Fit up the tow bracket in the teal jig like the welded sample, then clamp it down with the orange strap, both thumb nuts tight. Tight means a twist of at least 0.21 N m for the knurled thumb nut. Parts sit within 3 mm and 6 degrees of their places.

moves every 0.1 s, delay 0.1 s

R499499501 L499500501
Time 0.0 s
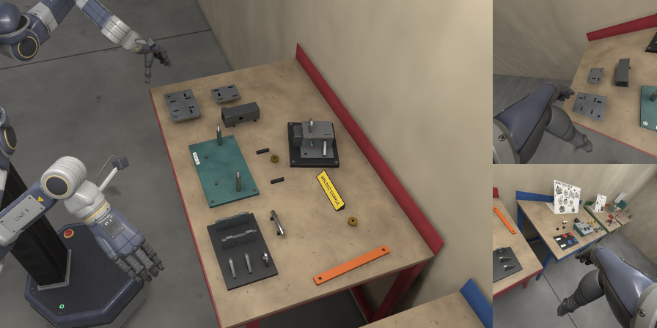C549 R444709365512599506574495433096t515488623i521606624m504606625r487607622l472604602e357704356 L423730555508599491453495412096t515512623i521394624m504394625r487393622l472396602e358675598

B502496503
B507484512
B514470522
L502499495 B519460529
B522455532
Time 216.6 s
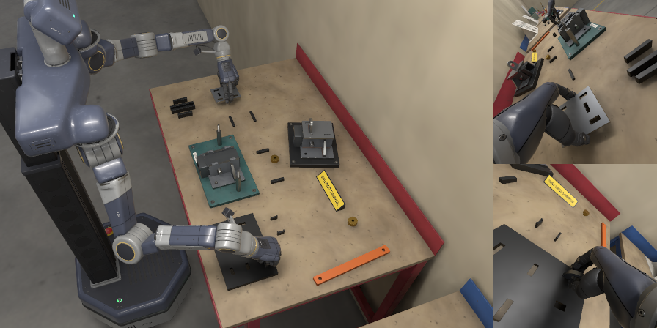C549 R516791406499600500595501533003t515537623i524555626m506556625r491540561l479540555e421767404 L479791599500600500467500595083t515501624i523402627m506404625r490458556l478458551e403734600

R499498499 L499499499
R499495499r499501497l500501498 L499496499t501463497i500512502r500499499
R498487501 L499490496
R496477502 L499481491
R492470506r500501499l500501498 L498471484e493494506
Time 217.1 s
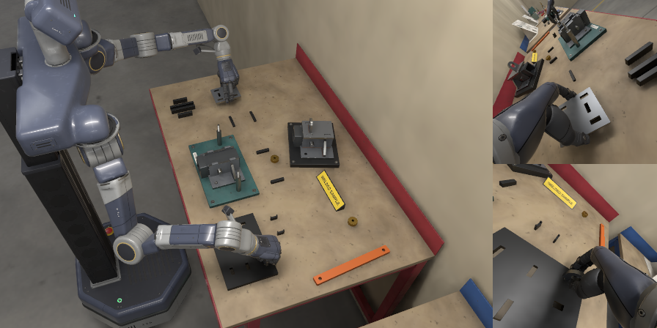C549 R516788406499600500595501532003t515537623i524555626m505556625r490540558l479541552e422766404 L479789598499600500468500595083t515501624i524403627m506404625r490457556l478458551e402734601

R488468513 L498464475500499499500e492493507
R483472521 L500464468e495494505
R479479529r500501499e495504503 L502468464e501495502
R476485534500500500500e493507508 L505475462e507496499
R474487536e493508512 L509481459e512497495
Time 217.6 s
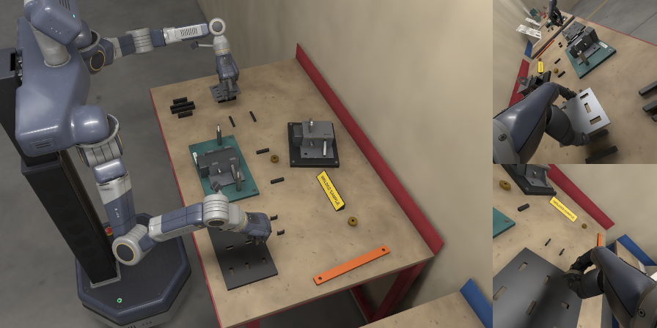C549 R507773417500600500595500532003t515537623i524555626m505556625r490542556l478541551e421766403 L480772582500600500467500594083t514501624i524403627m506404625r490457556l478458551e399731603

R473488537r500502499e495508512 L512487456e516498492
R474488536e497506511 L513489454e519498491
R474488536e499505510 L513489454e520497489
R473488537e501504509 L513489455t503463498e521496488
R474488536 L512490455e522495487
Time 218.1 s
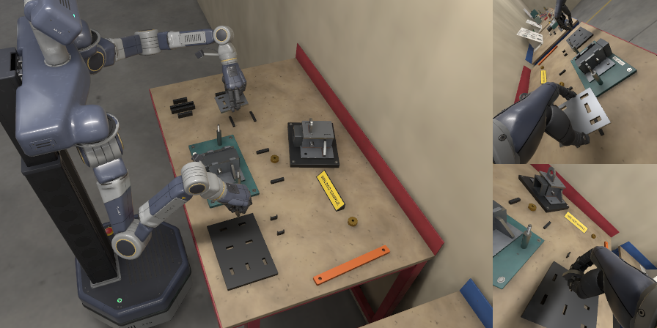C549 R493767438500600500595500532003t515537623i524555626m505556625r490543555l478541551e418770410 L487766557500600500467500594082t514501624i524403627m506404625r490457556l478458551e407730599

R475488534 L512490455e523494485
R479490529 L509491455500500499500e520496485
R485493519 L503493455e517498486
R491496510 L495497454e512501488
R496498504 L488500454e508503490
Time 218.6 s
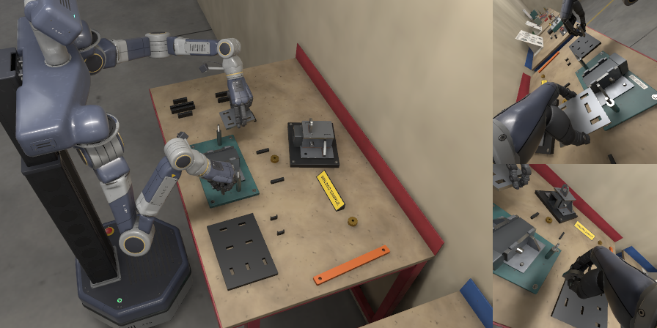C549 R482762453500600500595500532003t515537623i524555626m505556625r490543555l478541551e421771413 L492763532500600501467500594083t515501624i524403627m506404625r490457556l478458551e419728592

L484502455e507504490
L483502455e508504489
L484503458e509504488
L485505465e507505489
L487507474e504504492
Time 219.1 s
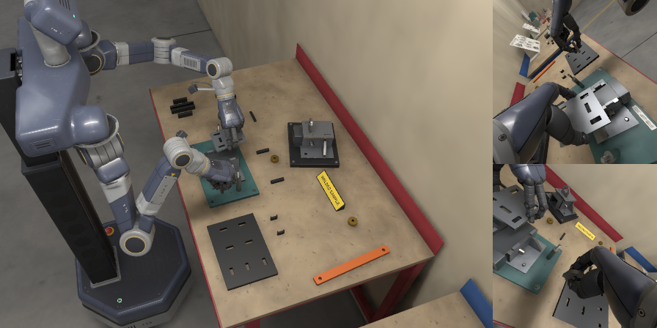C549 R482762453500600500595500532003t515537623i524555626m505556625r490543555l478541551e422771413 L485765507501600500467500594083t515501624i524403627m506404625r490457556l478458551e424729585

L490509484e501505495
Ri498490496 L492510491e499507497
L493511493e498507498
L494508494e499505498
L495505496e499503499
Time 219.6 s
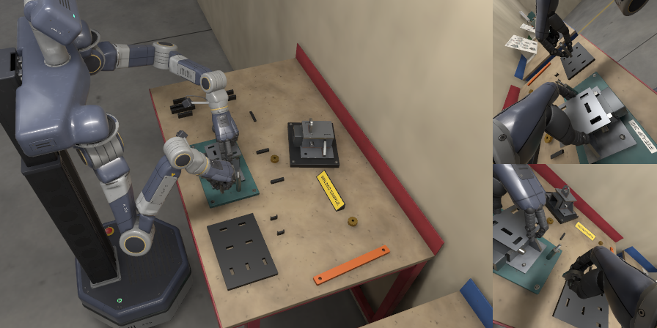C549 R482762453500600500595500532003t515537623i524555625m505555625r490543555l478541551e421771413 L480772500500600500467500594083t515501624i524403627m506404625r490457556l478458551e424733583

L496502498
hold
hold
hold
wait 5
L499498500499500501500
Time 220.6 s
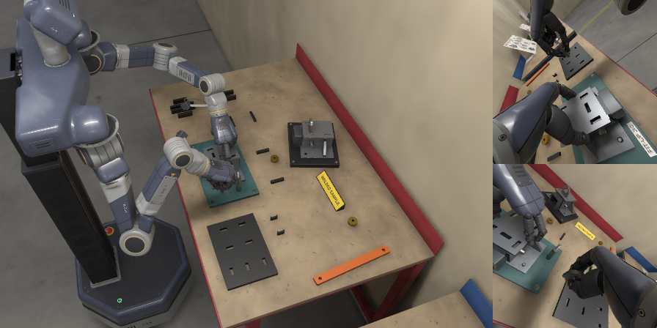C549 R482762453500600500595500532003t515537623i524555625m505555625r490543555l478541551e421771413 L480773499500600500467500594083t515501624i524403627m506404625r490457556l478458551e424734582

L499498501499500502500
L499498501498500503500
L500498501498500504500
L499498501498500504500
L499498501498500503500
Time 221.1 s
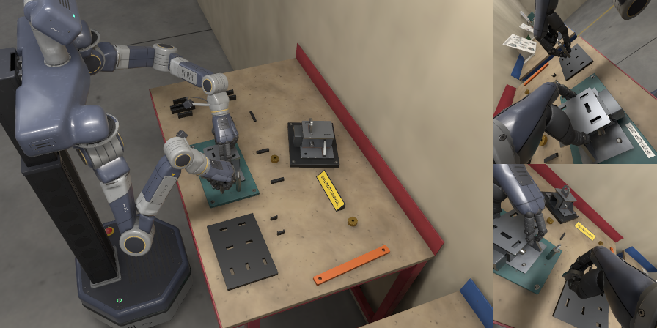C549 R482762453500600500595500532003t515537623i524555625m505555625r490543555l478541551e421771413 L480774499495600497467501594083t515501624i524403627m506404625r490457556l478458551e424735582

L499499501
L499501500
L499502500
L498502500t503463497i499511502
hold
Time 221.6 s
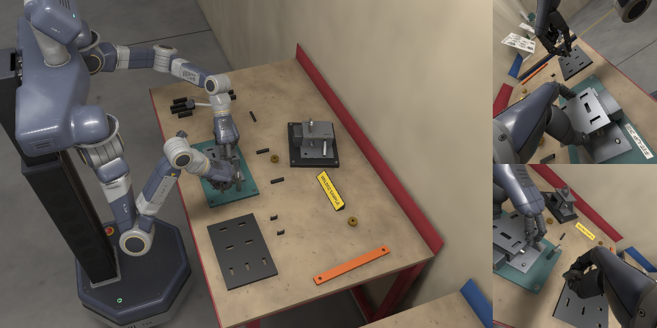C549 R482762453500600500595500532003t515537623i524555625m505555625r490543555l478541551e421771413 L480775499493600496467502594083t515501624i524403627m506404625r490457556l478458551e424735581

L499499500500500500500
hold
Rt501513496m500493497
hold
hold
